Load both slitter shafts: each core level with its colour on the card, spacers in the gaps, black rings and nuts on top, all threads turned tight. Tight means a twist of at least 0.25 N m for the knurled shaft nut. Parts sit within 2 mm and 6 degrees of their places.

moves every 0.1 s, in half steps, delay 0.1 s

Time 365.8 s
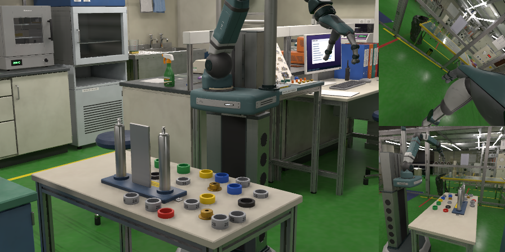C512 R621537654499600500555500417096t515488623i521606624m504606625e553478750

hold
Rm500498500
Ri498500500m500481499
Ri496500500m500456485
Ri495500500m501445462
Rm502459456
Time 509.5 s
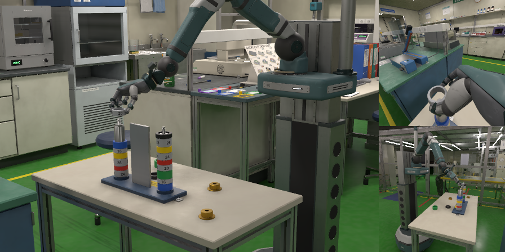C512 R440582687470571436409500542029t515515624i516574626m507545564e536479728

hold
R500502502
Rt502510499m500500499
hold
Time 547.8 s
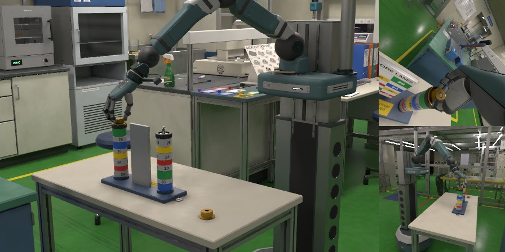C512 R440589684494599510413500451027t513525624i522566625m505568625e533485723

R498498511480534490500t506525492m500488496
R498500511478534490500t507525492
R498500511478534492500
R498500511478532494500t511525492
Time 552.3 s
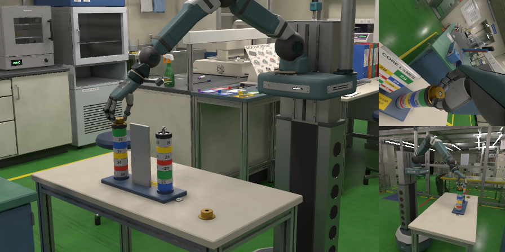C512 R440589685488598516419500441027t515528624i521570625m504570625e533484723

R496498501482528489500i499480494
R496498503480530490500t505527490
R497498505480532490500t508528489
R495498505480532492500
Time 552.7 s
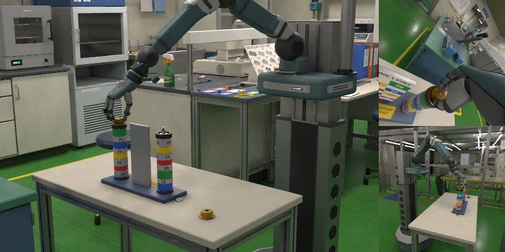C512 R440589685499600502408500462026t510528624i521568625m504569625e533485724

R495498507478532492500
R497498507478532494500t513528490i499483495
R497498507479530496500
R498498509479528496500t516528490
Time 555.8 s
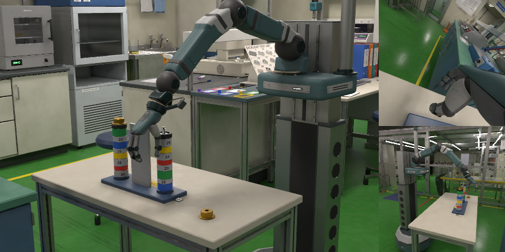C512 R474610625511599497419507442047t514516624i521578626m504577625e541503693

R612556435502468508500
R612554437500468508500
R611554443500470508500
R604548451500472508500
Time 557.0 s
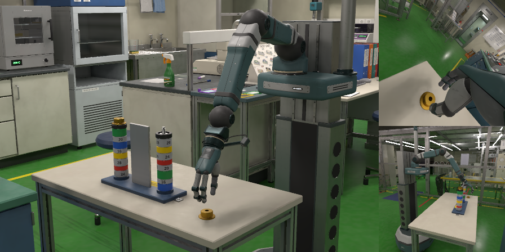C512 R514631604500600500448500415047t514516624i521578626m504577625e555510678

R498526500t501505501i500494500m500495500
R498552500
R500560500t501504500i500494500m500495500
R500548500t500505500i500494500m500495500
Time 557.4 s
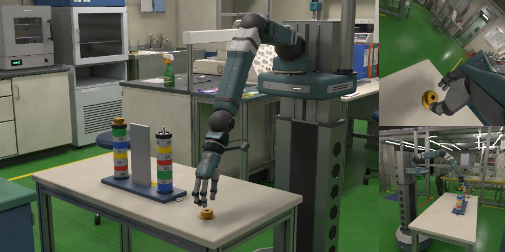C512 R514638604500600500448500415039t515520625i521573626m504573625e555517677

R500530502t500505500i500494500m500495500
R500514502i500494500m500495500
Rt500505500i500499500m500495500
Rt500503499i500497499m500499500
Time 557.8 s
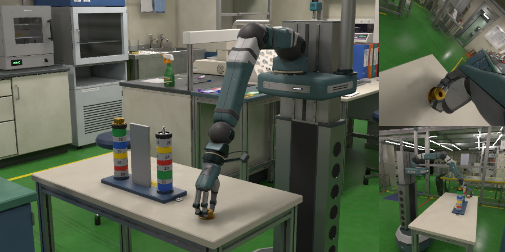C512 R514643604500600500448500415030t515523625i521567626m504568625e554521676

Rt500507498i500495498m500499499
Rt501511497i500493498m500498498
hold
Rm500497499
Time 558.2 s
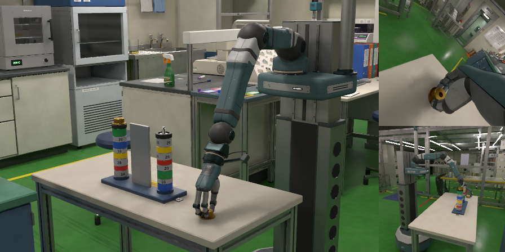C512 R514643604500600500448500415027t515525624i522566625m504568625e554521676

hold
R500498498
R500488498
R498472502
R490444512500502500500
R481422526500504502500
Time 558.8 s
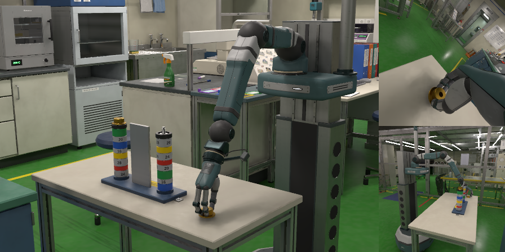C512 R514639604500600500447500415027t515525624i522566625m504568625e554516677

R469404541502506502500
R460394553502506502500
R456388558502508502500
R455388560502508502500
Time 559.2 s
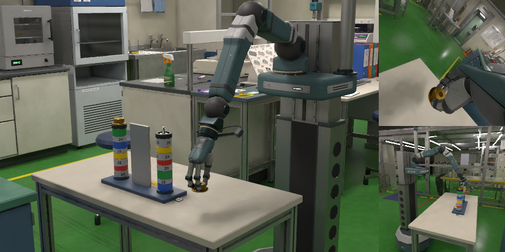C512 R507619613498600501444500417027t515525624i522566625m504568625e553496686

R455390560504508501500
R453394562504510501500
R450394565502512500500
R445400570502514500500
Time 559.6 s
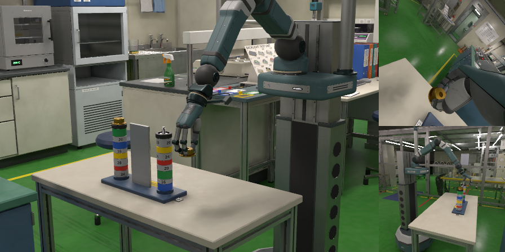C512 R497596626498600502438500421027t515525624i522566625m504568625e555479699

R438420578500520498500
R435448582498524498500
R443478572497522496500
R456498556497518496500
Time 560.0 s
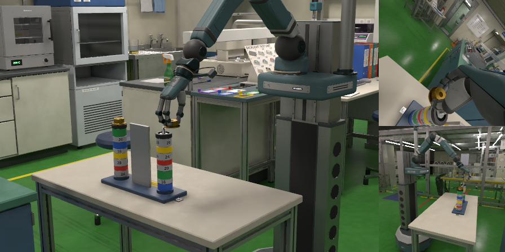C512 R485581642499600501427500432027t515525624i522566625m504568625e554472710

R474506534498512498500
R489504516
hold
hold
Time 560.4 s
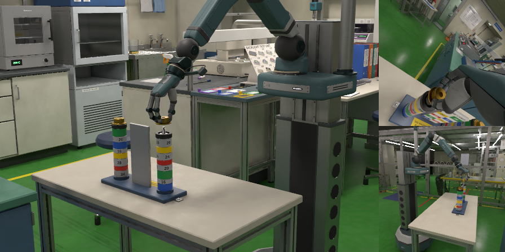C512 R481582648500600500422500437027t515525624i522566625m504568625e553472711

hold
R500504500
R500510500
R500516500
R500520500
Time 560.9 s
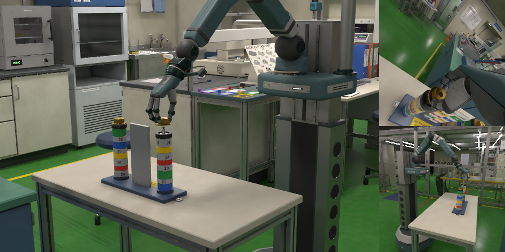C512 R480583648500600500422500437027t515525624i522566625m504568625e552473711

R500520500
R500516500
R500510500
R500506502
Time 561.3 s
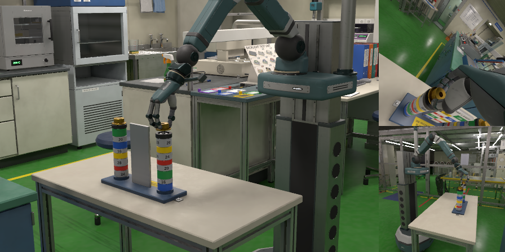C512 R481587648500600500422500437027t516525624i522566625m504568625e550474709

hold
hold
R501500504t500507499i499495499
R504498509t500502500i500498500m500499500
R511496514t500499500i500501500m500501500
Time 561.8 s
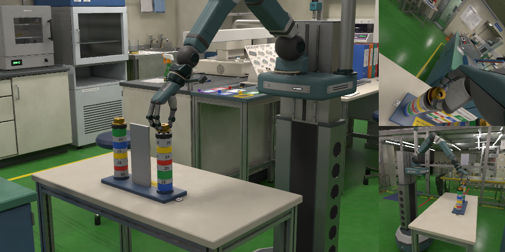C512 R481588648500600500422500437028t516525624i522567625m504568625e551474710

R515496524500502500500t500497500i500501500m500501500
R504496542500506500500t500497500m500499499
R488498551500510498500i499494499
R469500516i498488498
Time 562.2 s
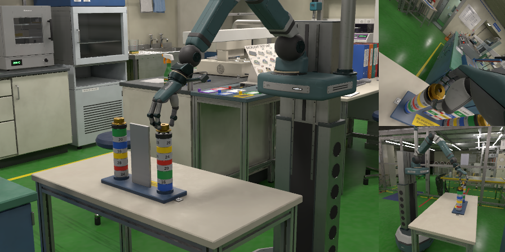C512 R481587653499600500421499439039t516523624i523582627m504572625e551472713

R457500470502500500500i499484498
R481502447502494500500i500493498
R513502451500492500500i500501500
R526498454498490502500t504503500i500504500
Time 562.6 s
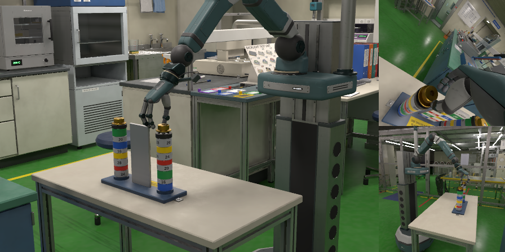C512 R476587648501600501421501439035t509518624i522566624m504570625e549476709

R525500452498490502500t509508500i500504501
R539500482t511513499
R550500525t506514499
R524498550500504500500t501504500
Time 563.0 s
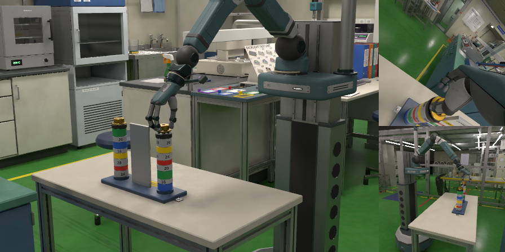C512 R485587644500600500425500434031t518524624i522571625m504570625e553473708

R485498550500510500500t498499501
R469504557502512498500t497497500
R469504561502512498500t498498500i499500500m499487498
R462504526i498492499m500489498
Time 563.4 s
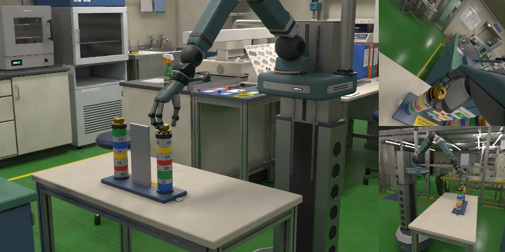C512 R481587654500600500420500439039t516523624i523582626m504572625e551472712

R454502474i498486498m500497499
R476502450500496500500m500502500
R511502453500492500500i500499500
R528498454500490502500i500502501
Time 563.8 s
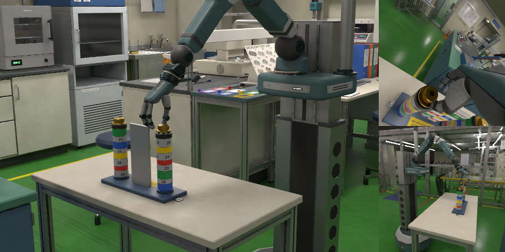C512 R476587648501600500421501439036t508518624i521569625m504570625e549476709

R527500452498490502500t510507500
R537500482t511512500i500501500
R548502525t507513499
R524498548500504500500t501504500
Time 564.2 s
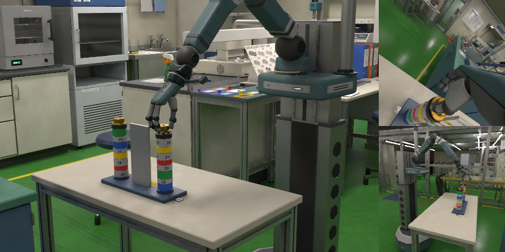C512 R484588643500600500425500434033t517523624i521571625m504571625e553474708

R485498550500508500500t498499500
R470504557502512498500
R469504561502512498500t498498500m499488498
R462504524i498491499m500489498
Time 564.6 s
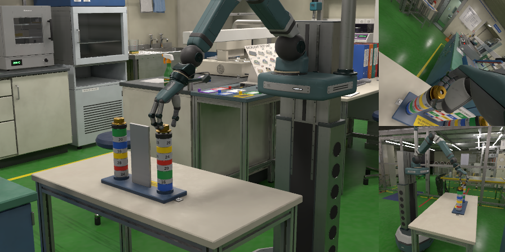C512 R482587652499600500421499439040t516523624i523582626m504575626e551472712

R454502474i498486499m500497499
R478502451500496500500m500501500
R511502453500492500500i500499500m500503501
R526498454500490500500i501502500
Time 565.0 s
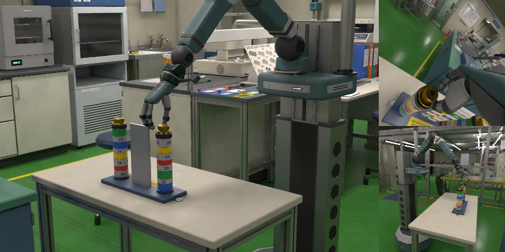C512 R476588648500600500421500439036t509519624i521569625m504569625e549476709

R525500452500490500500t509507500
R539500482t510512500
R550500525t506513499
R524498548498504500500t501504500
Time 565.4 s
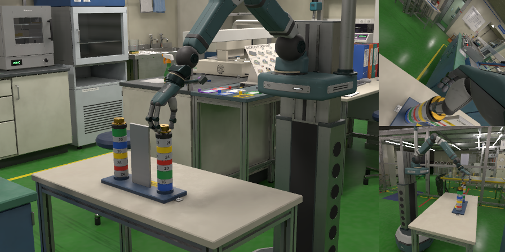C512 R485588644500600500425501434032t517524624i522571625m504571626e552474708

R485500550498508500500t499499500
R469504557500512500500t498498500m499492498
R469504561502512498500t498498500m499488497
R460502524i497491499m499488497
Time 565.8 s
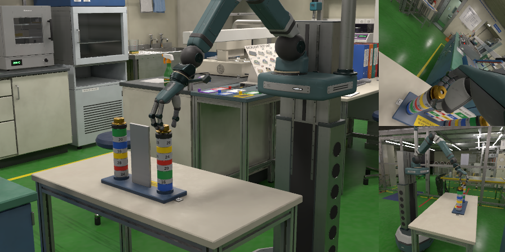C512 R482588652499600499421499439040t516523624i523582626m504575626e551472712

R454502474i497486499m500496499
R478502451500496500500m500501500
R512502457500492502500i500499500m500503501
R520498476i501501500
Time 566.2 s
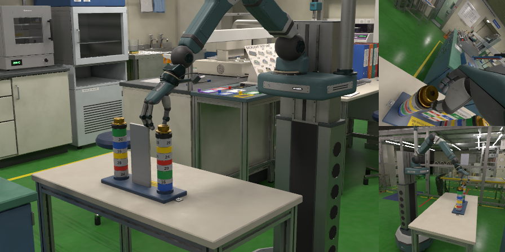C512 R476588648500600500421500439036t509519624i520569625m504569624e549476709

R509500486500498500500t509506500i501502500
Rt509509499
Rt509511499
Rt508513499
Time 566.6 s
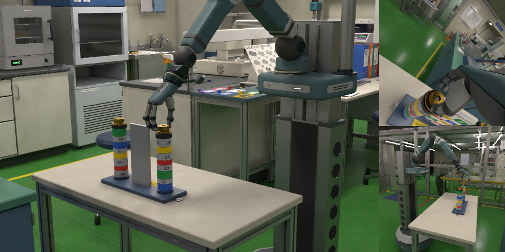C512 R479588646501600501422501437041t513515625i521571625m504571625e549476708

Rt507515498
R495500497t505516498
Rt503517498
R494498499t501517498
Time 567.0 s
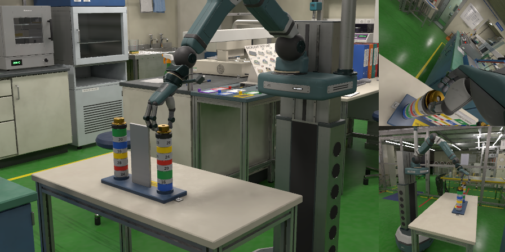C512 R479588646501600501422501437039t519516625i521571625m504571625e549476708

Rt500518497
R495500487498498502500t499518497
R501500465498496502500t499519496
R516500468498494500500t498520496
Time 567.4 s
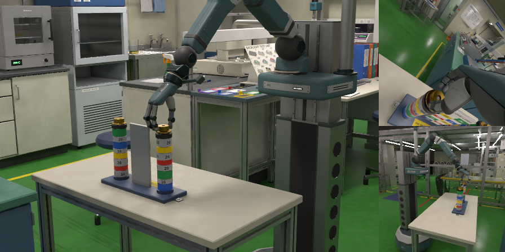C512 R479588645500600500423500436038t519518625i521571625m504571625e550477707

R542500504500496500500t497518496
R542498539500500500500t496509498
R509496547500506500500t498493502
R477502549500510500500t499487503
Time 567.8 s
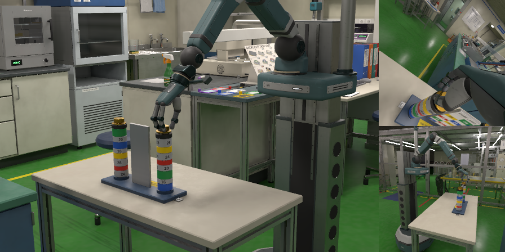C512 R486587647500600500424499435023t516537621i521571625m505578627e552473709

R469504561500512500500t499487502m499490497
R469504549502510498500t500492501m500488497
R458502502502504498500i498488499
R462502461500498500500i499487499m500500501
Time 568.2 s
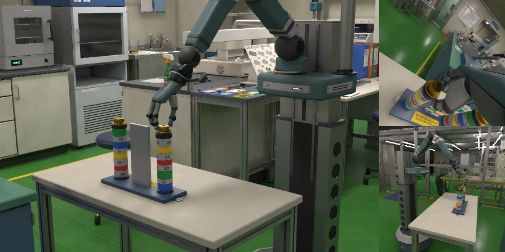C512 R479588655500600500420500440034t515524624i522576626m504569624e549474711

R492502449500494500500i499496500m500502501
R520500455500492500500i500501500
R525498450500490500500m500501500
R529500462500492502500t509510500
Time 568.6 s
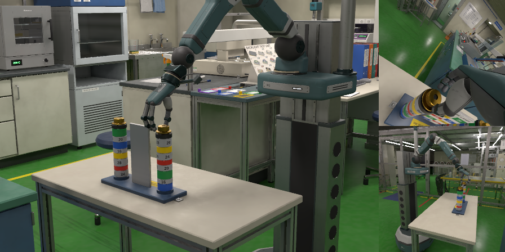C512 R479588646501600500423501437042t508513624i521570625m504570625e549477707

R545500501498496502500t508514499
R542500539498500500500t504510499
R506498550500506500500t500501500
R476502552502512498500t498498500
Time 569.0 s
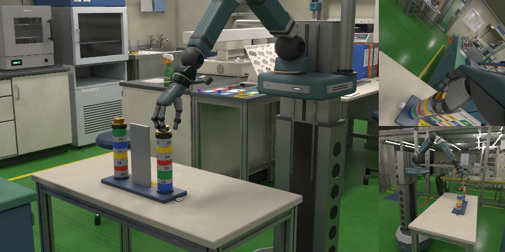C512 R486588647499600500424499435035t518526624i521571625m505580627e552473709

R468504563502514498500m499490498
R467504551500510498500m499488497
R458504502t499499500i498488499m500492498
R461502459502498500500i499488499m500499500
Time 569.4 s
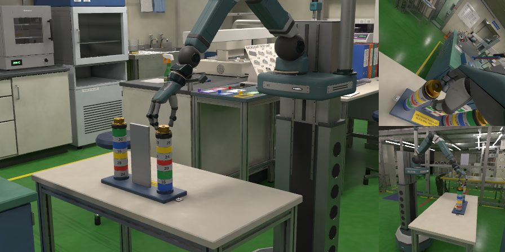C512 R479588655500600500420500441035t516523624i521576626m504570625e549474711

R492502451502494500500i500496500m500502501
R520500455500492500500i500501500
R525498450498490502500t507505500i500502500
R529500460498492502500t510509500m500501500
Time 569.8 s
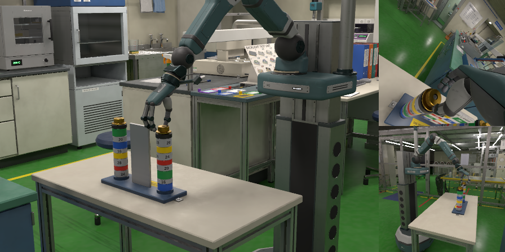C512 R479588644500600500423500436044t509512624i521570625m504570625e549477707

R545502499t510514500
R542500539t504510499
R508496551500506500500t499502500
R476500552502510498500t497498500
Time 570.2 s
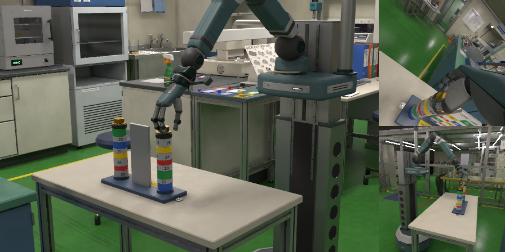C512 R486588646499600500424499435034t518525624i521571625m505578627e552473709

R468504563502514498500m499489497
R467504551m499487497
R458504502i498488499
R461502459500498500500i499488499m500499500
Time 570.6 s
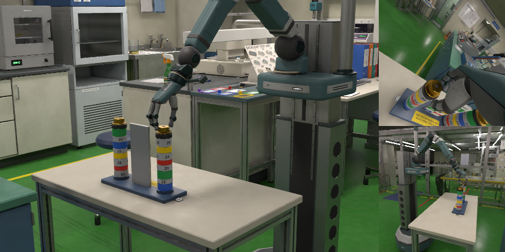C512 R479588655500600500420500440035t515523624i521576626m504569624e549474711

R492502451500494500500i500496500m500502501
R522500455502488502500i500501500m500503501
R529498449505480505500t506505500
R533500461508476509500t509509500
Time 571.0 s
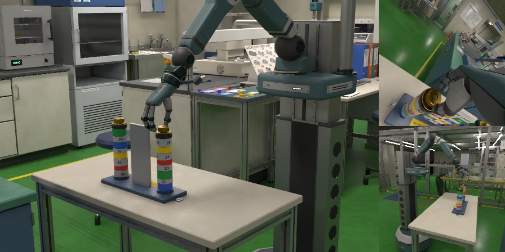C512 R479589646500600502424501435042t508514624i521570625m504570625e549477707

R544500506508478511500t509514499
R539500543508484511500t505511499
R505498548508488509500t500502500
R474502542510492508500t498498500
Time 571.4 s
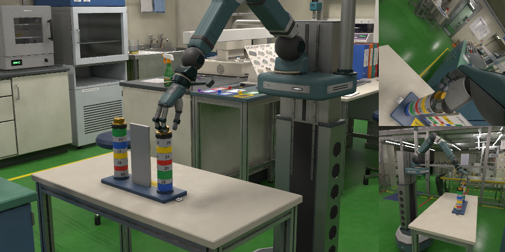C512 R486588647491599507435499424034t518526624i521571625m504578627e553473709

R459504551508496509500m500490498
R463502538508494509500m500489498
R473502489508486509500t499499500i499490499
R490502451507482507500i500489499m499500500
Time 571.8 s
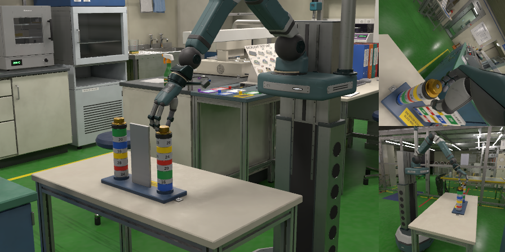C512 R478589654484598512440500420034t516523624i521576626m504569625e550475710

R513502453503486504500i500495499m500502500
R524500475500492502500i500499500
R516498489i500502500
Rt504508500
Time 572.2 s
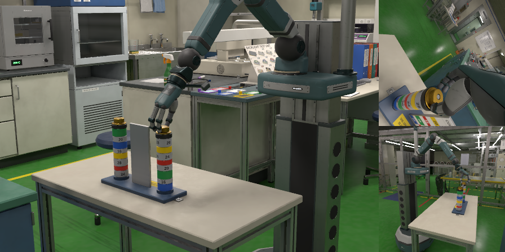C512 R480589646480597513447500415038t512517625i521569625m504570625e551476707

Rt504509499m500501500
Rt504510499
Rt504511499
Rt504512499
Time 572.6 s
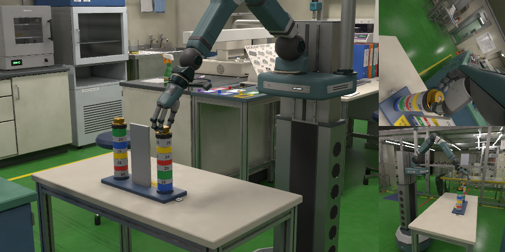C512 R481589646480597513447500415038t514518625i521570625m504571625e551476707

Rt503512499
Rt503513498
Rt502513498
Rt501513498
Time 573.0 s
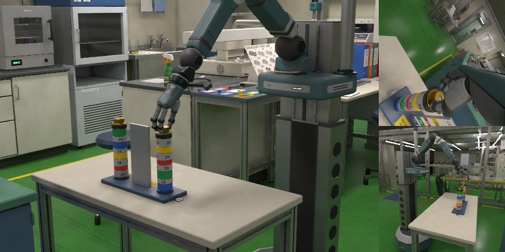C512 R481589646480597513447500415036t517520625i521570625m504571625e551476707

Rt501513498
R496500499t499507499i500496500m500496500
R498502509t498503499
R499502516498502500500t498502499m500496500
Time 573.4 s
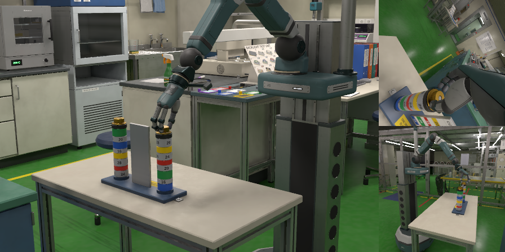C512 R481589646480597513447500415034t517520625i521569625m504569625e551475708

R501502514i500496500m500496500
R501500506500502498500t499500500i500501500m500499500
R501500504499504496500t500510498i499493498m500497499
R499500504497508495500t501521495i499487496m500493497
